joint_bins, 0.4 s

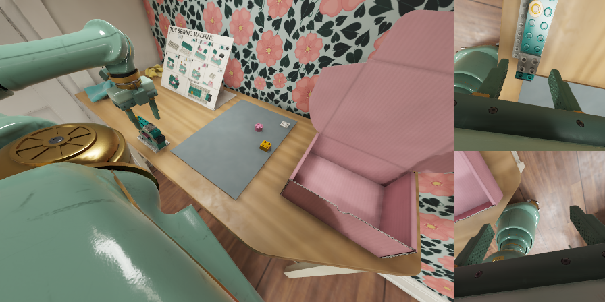R joints 133 49 -98 108 -108 122 -162, 456 -227 229, 0 0 -100, 0 -100 0, 110. L joints 92 126 -74 125 137 -113 -42, 229 535 116, 0 -1 -100, 98 18 0, 58. Torso joints 243. Base. Head 49 49. Camera 159 59 424, 43 50 -75, 75 -66 0

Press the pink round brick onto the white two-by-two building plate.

128 128 128 128 128 128 128 255 99 79 173 123 145 113 185 135 128 128 128 128 128 128
